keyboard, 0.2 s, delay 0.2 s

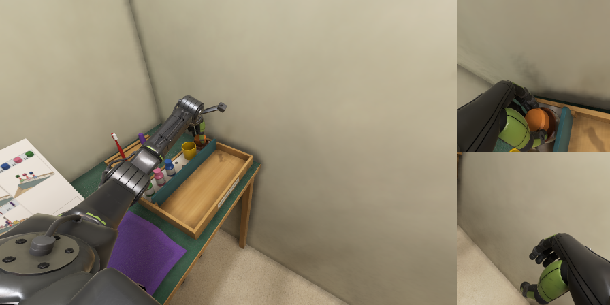R 512 414 40, 2 100 -2, 28 1 96, 42, tips 15 18 124, 21 75 125, 4 75 125, -12 76 122, -28 78 109. L -115 522 676, 6 100 1, 22 0 -98, 41, tips 16 -18 124, 21 -72 126, 4 -75 125, -13 -67 121, -28 -90 109. Base. Head 30 42. Camera 609, 0 67 74, 100 0 0

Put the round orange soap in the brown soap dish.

L> f4 x15
